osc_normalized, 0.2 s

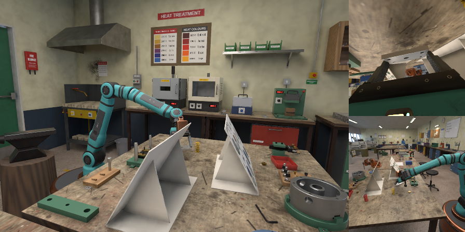R 882 -106 69, 42 -58 -70, 81 59 0, 99. Base. Camera 1287 -1184 445, -39 91 -17, 92 39 2

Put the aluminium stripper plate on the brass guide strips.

[-0.151, -0.118, 0.126, -0.001, 0.005, 0.221, -0.63, 0.000, 0.000, 0.000]
